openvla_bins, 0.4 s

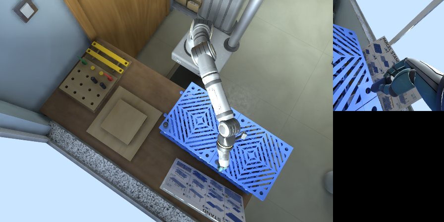R 239 224 940, 0 33 94, -8 94 -33, 18, tips 13 24 104, 17 54 105, 4 55 105. Base. Camera 1264, -1 -22 -98

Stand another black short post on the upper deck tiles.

130 130 141 128 128 128 9 128 128 128 128 128 128 128 128 128 128 128 128
